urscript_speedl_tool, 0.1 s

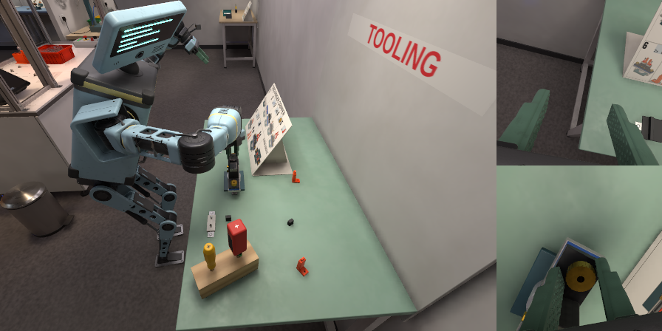R -61 658 815, 0 100 0, 70 0 72, 32. L -225 404 1331, 65 76 6, 9 0 -100, 58. Base. Camera 1590, 1 66 75, 100 -1 0

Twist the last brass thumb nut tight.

speedl(in_tool([0.000, -0.004, 0.004, 0.01, 0.00, -1.96]), a=5) # right
rq_move(180) # right
speedl(in_tool([0.000, 0.000, 0.000, 0.00, 0.00, 0.00]), a=5) # left
rq_move(121) # left
set_base([0.000, 0.000, 0.00])
